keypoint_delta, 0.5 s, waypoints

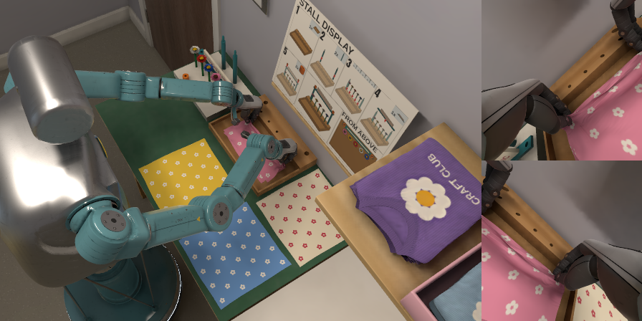R 160 1363 809, 1 100 0, 85 -1 53, 0, tips 14 45 122, 22 51 124, 4 54 125. L 57 1364 974, 0 100 0, -85 0 -53, 0, tips 15 -35 124, 21 -48 125, 6 -46 125. Base. Camera 1399, 1 86 51, 100 -2 0

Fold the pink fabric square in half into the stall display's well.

R498501496472500484523500516t501479502i499517501m500519501 L496500499474499481524500513t500510501i500480501m497474500 B500500500
